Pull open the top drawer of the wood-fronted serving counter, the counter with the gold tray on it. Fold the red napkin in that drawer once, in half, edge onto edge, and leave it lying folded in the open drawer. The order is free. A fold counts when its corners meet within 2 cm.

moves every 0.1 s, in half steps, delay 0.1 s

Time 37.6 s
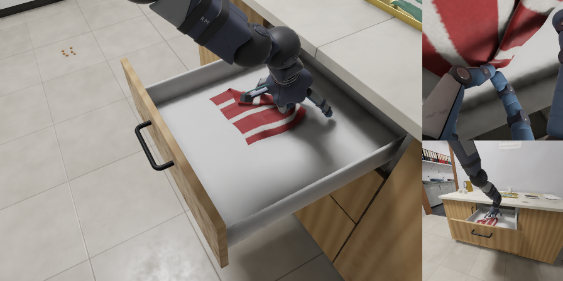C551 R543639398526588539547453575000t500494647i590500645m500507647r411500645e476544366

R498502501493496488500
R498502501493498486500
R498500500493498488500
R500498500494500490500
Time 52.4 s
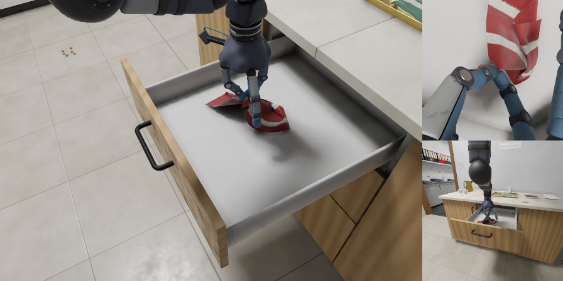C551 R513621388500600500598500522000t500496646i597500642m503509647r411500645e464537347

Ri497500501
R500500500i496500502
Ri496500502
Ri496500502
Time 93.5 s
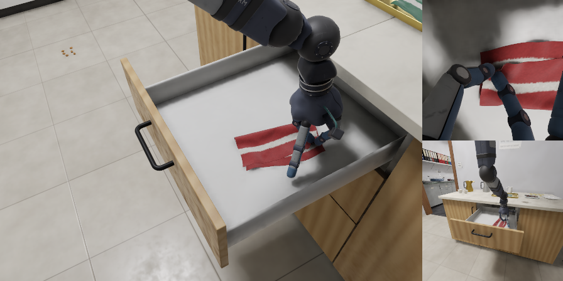C551 R550639368516599498420514558000t500493647i612500632m500508648r386500629e487538360

Rt500507499m500491501
Rt500509495m500488493r501500501
Rt500514492i499500500m500477488r505500504
Rt500518489i496500503m500470483r506500505
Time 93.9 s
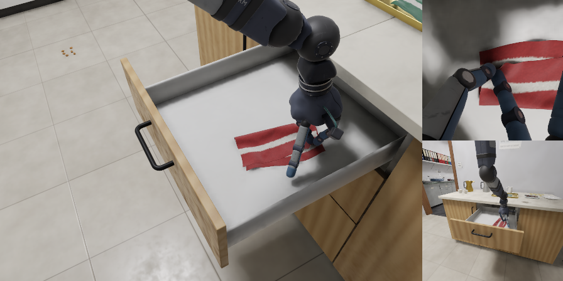C551 R550639368516599498420514558000t500495648i611500632m500508651r386500630e487538360

R502496499i494500505r506500505
R503490497499500498500i496500503r506500505
R504484493497500495500i497500502r507500505
R504484491r507500505
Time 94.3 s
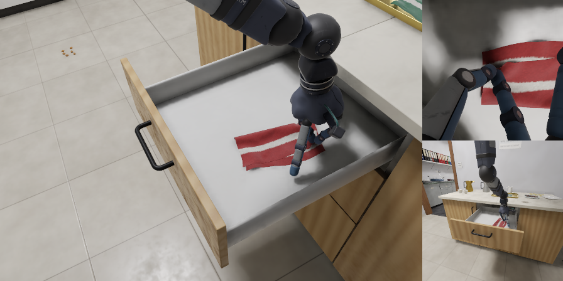C551 R551638367517599497420515558000t500496648i604500638m500507652r393500636e486538360

R511490488499500498500i497500502r507500504
R515496487i496500502r507500504
R511504488500500502500r507500504
R509510490501500502500i497500502r507500504
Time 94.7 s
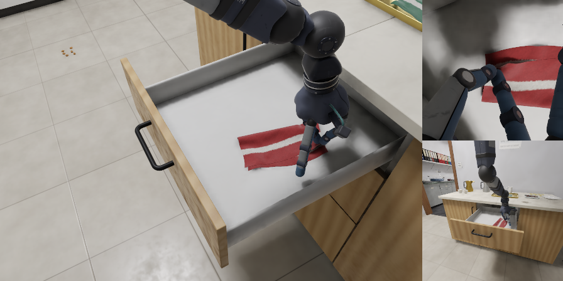C551 R553636365518598496420517558000t500496648i599500641m500507652r402500641e485538360

R506514493503500503500i495500502r506500503
R503512497503500505500i496500502
R502508499r503500501
Ri496500502r502500501
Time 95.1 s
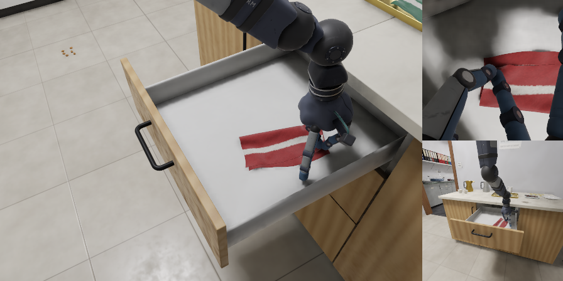C551 R554639364515599498419513558000t500496648i594500643m500507652r409500644e490538360

hold
hold
R504500499
R507502497i499500500
R507502497
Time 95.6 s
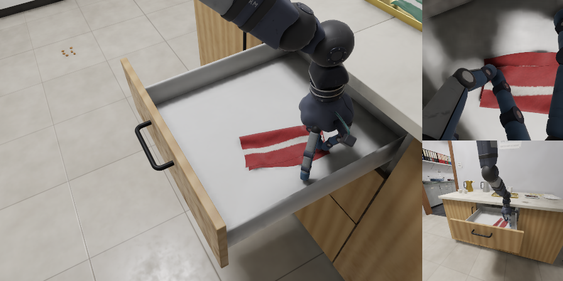C551 R555639363515599498419513558000t500496648i591500645m500507652r410500645e492537360

R504504499i499500500
hold
hold
R498496500
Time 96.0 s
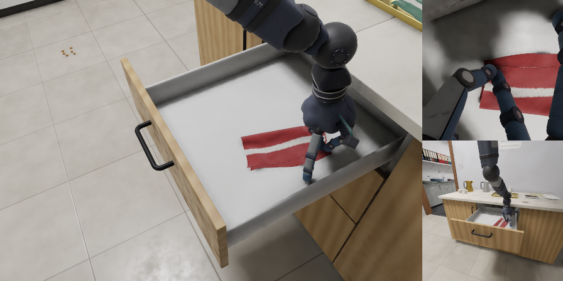C551 R555640363515599498419513558000t500496648i590500645m500507652r410500645e493537360

R498492500
R498490501t500510493i507500497m500479488r494500497
R498488501t500498497i514500492m500495493r486500492
R495486503t500490499i520500487m500507495r482500490
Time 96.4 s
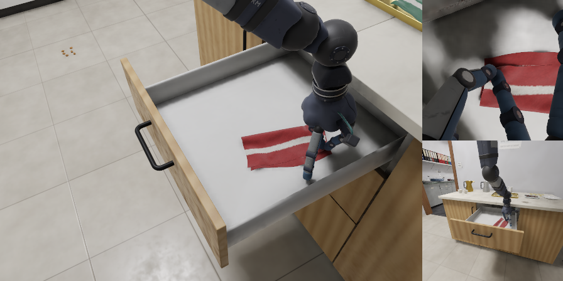C551 R555638363515599498419514558000t500496648i591500645m500507652r409500645e491538360

R495486503t500489500i516500489m500509495r484500489
R495488503t500490501m501510496r488500491
R495492503t500497500i505500496m500506499r492500494
Ri504500497m500502501
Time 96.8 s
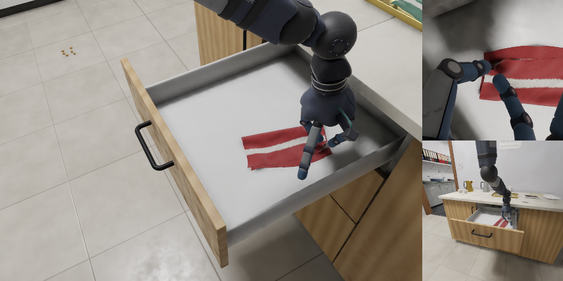C551 R554635364515599498419514558012t500485647i610500632m500513645r390500633e488538359

hold
Rt500501500
hold
R498500501t500498500m500502500r498500498
R492500508501500502500t500495500m500505500
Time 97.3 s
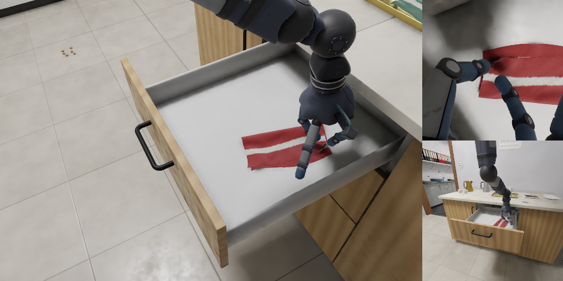C551 R554635364515599498419513558014t500485646i614500629m500515646r387500631e487538359

R482502514503500507500t500496500
R480506516504500511500
R480508516506500512500
R487510511506500510500
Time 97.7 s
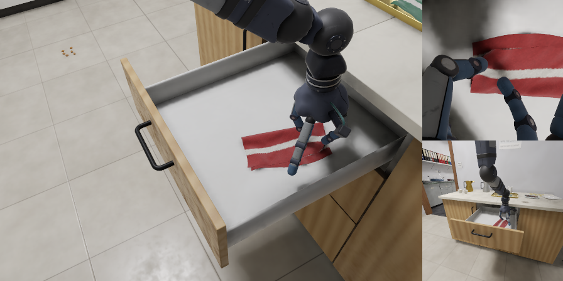C551 R550636367510600500419508558023t500481646i614500629m500520646r387500631e487538360

R490514506504500509500
R500514500501500506500
R507512496499500504500
R512508491
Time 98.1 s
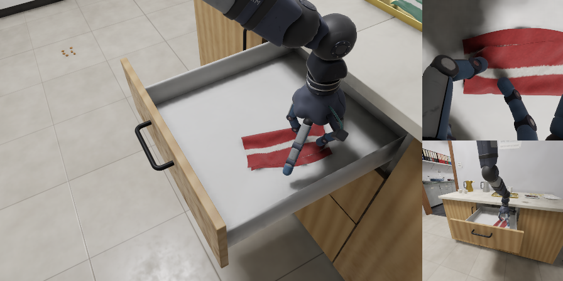C551 R549638368504600502419502558023t500481646i614500629m500520646r387500631e491538360

R515504489
R517502490
R515502489
R515500489
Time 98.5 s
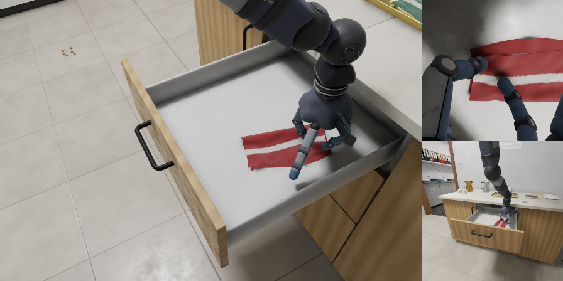C551 R552639366504600502419502558023t500481646i614500629m500520646r387500631e496537360

R510502492
R507506497
R502508499
R498508500
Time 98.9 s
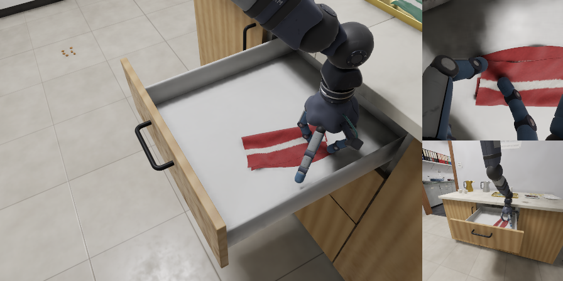C551 R554640365504600502419502558023t500481646i614500629m500520646r387500631e499536360

R500506500
hold
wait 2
Rt500503500m500498500r498500498
Rt500505500m500496500
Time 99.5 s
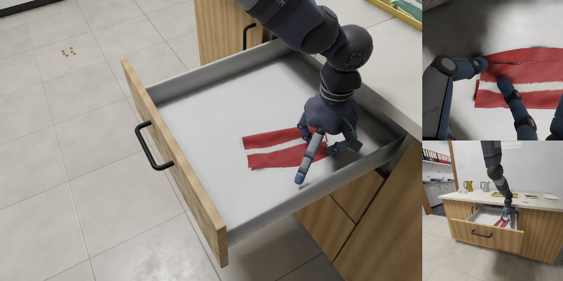C551 R554641364504600502419502558023t500481646i614500629m500520646r387500631e501535360

hold
Rt500503500m500496500
Rt500502499m500497499r498500498
Rt500507496i496500503m500490495r501500500
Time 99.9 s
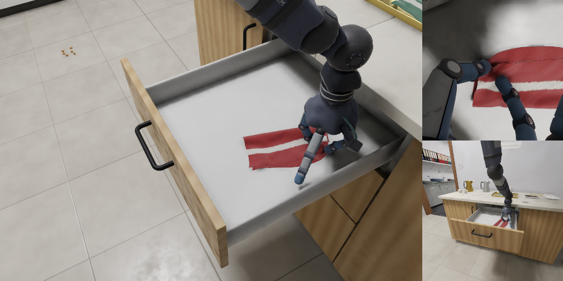C551 R554641364504600502419502558013t500486646i614500629m500515646r387500631e501535360

Rt500511494i494500505m500484491r504500503
Rt500511495i494500505m500485492r506500505
Rt500506497i494500505m500491495r505500504
Ri494500505r503500502
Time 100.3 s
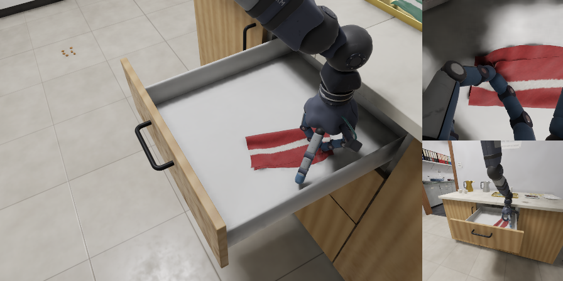C551 R554641364504600502419502558000t500494642i609500634m500505641r395500637e501535360

Ri493500505m500493497r503500502
Rt500504498i493500504m500494497
Ri494500504m500495497r503500502
Rt500503499i493500504m500496498r503500502
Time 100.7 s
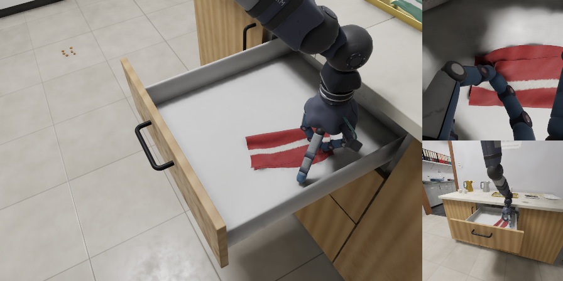C551 R554641364504600502419502558000t500493643i600500640m500505641r398500639e501535360

Rt500502499i493500504m500498499
Rt500501500i496500502m500499500
Rt500500501i498500501m500501501
Rt500499501i501500499m500502501r499500499
Rt500495501i509500494m500506502r493500495
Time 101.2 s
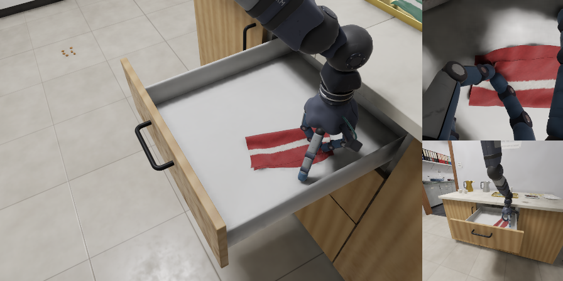C551 R554641364504600502419502558000t500492644i594500644m500507643r401500641e501535360

Rt500490502i517500489m500511503r491500494
Rt500489502i518500487m500512503r490500493
Rm500508502r492500493
Ri506500495r494500495
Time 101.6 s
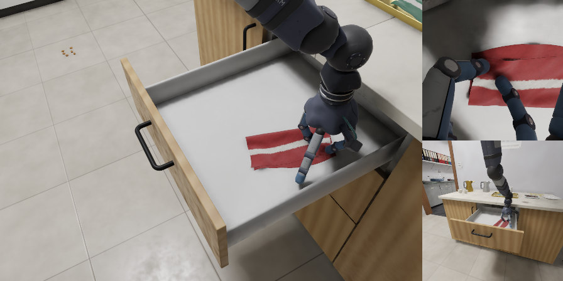C551 R554641364504600502419502558019t500482646i610500633m500517646r391500634e501535360

hold
hold
Rm500502501r497500497
R500496500t500499501
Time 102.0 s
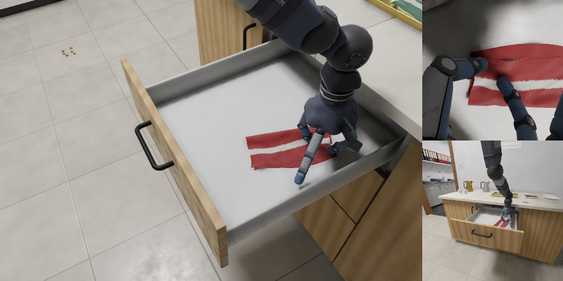C551 R554641364504600502419502558022t500481646i615500629m500519646r387500631e501535360

R498490500
R498486500499500496500r497500497
R496484501497500493500
R493482504496500493500m500499500
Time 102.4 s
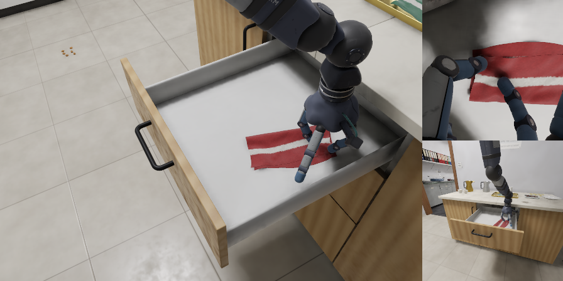C551 R554639364506600501419504558024t500480647i615500629m500520647r388500632e498536359

R492482508496500493500
R488482509497500493500
R490488508499500494500
R495494503t500501499
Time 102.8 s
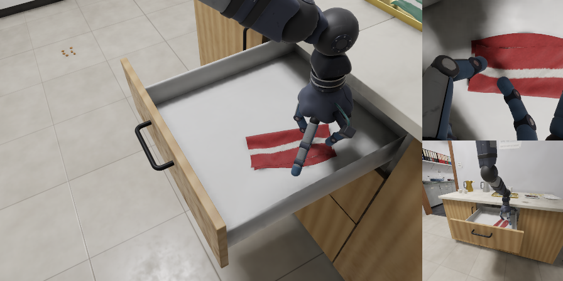C551 R552635366511599499419509558024t500480647i615500629m500519647r388500632e489538360

hold
hold
hold
R482492498t500497500m500503500
R460480495t500493500m500507500
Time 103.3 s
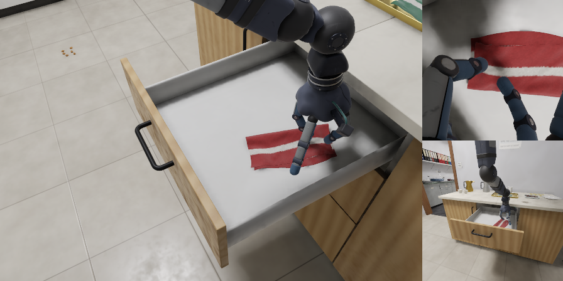C551 R551635366512599499419510558022t500481646i615500629m500519647r388500632e487538360

R432470490t500490500m500510500
R421460488t500489500m500511500
R415452486t500489500m500512500
R421448486t500491500m500510500
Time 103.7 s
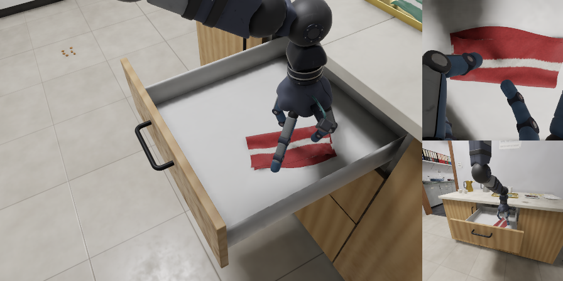C551 R539628364512599499419510558042t500471646i615500629m500528647r388500632e471538357

R439456488t500495500
R457466490
R479482495
R494494499
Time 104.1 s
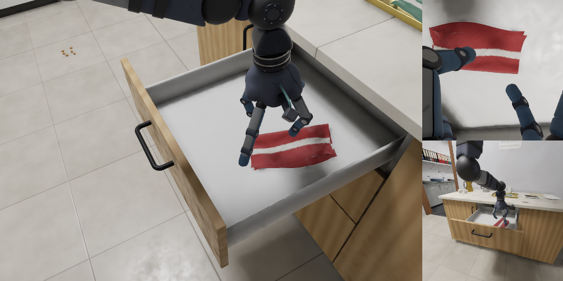C551 R525618361512599499419510558059t500462646i615500629m500538647r388500631e455536355

hold
hold
hold
R500494500e501492496
R500482500e501480496
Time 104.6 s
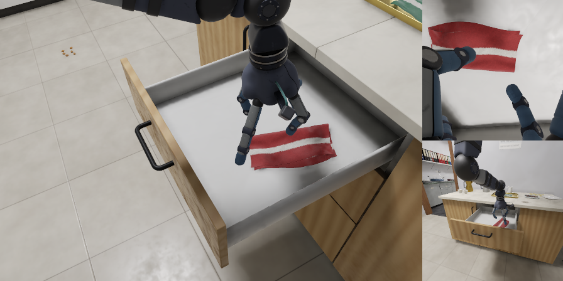C551 R525618361512599499419510558060t500462646i615500629m500538647r388500631e454535355

R500468500e500468498
R500458500e499460498
R500448500e499458498
R500450500e499458498
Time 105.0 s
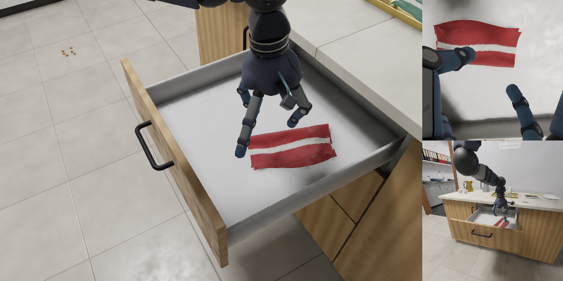C551 R525611361512599499419510558060t500462646i615500629m500538647r388500631e454529355

R500456500e500458498
R500460500e500458498
R500460500e500458498
R500460500e500458498
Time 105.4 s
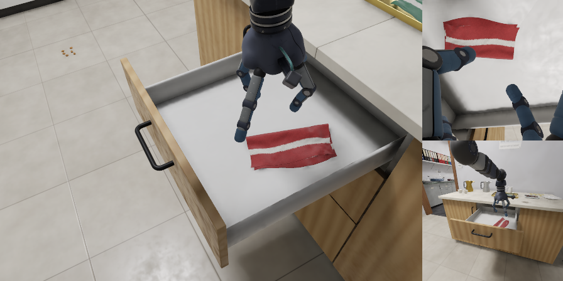C551 R525601361512599499419510558060t500462646i615500629m500538647r388500631e453520355

R500460500e500458498
R500458500e500458498
R500458500e500458498
R500460500e500458498
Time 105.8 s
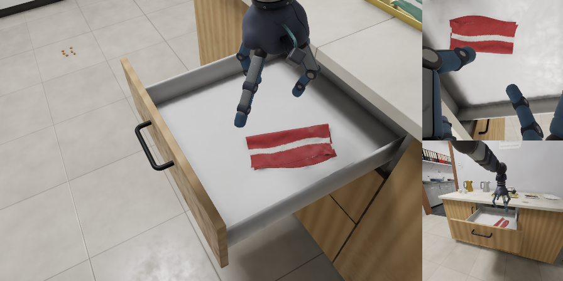C551 R525590361512599499419510558060t500462646i615500629m500538647r388500631e453508355

R500460500e500458498
R500460500e502458499
R500468500e502458499
R500480500e504470499
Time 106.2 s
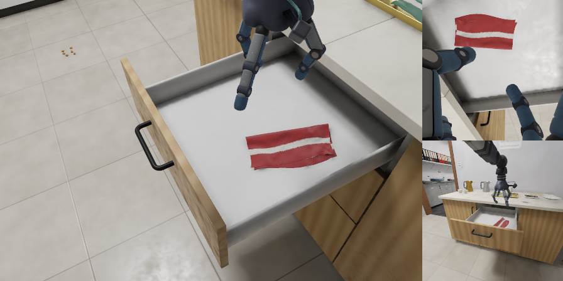C551 R524583361512599499419510558060t500462646i615500629m500538647r388500631e453502355

hold
hold
hold
hold
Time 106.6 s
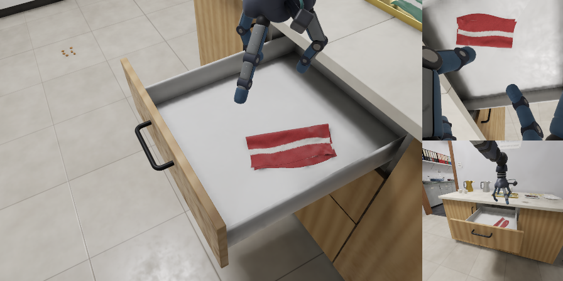C551 R525580361512599499419510558060t500462646i615500629m500538647r388500631e454498355

hold
hold
hold
hold
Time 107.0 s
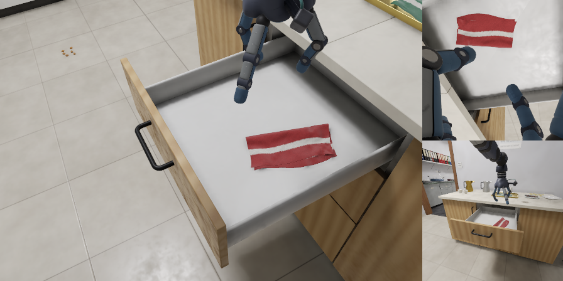C551 R524580361512599499419510558060t500462646i615500629m500538647r388500631e454498355

hold
hold
hold
hold
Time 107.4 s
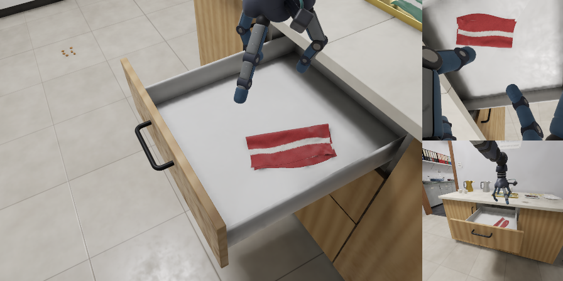C551 R524580361512599499419510558060t500462646i615500629m500538647r388500631e454498355

done
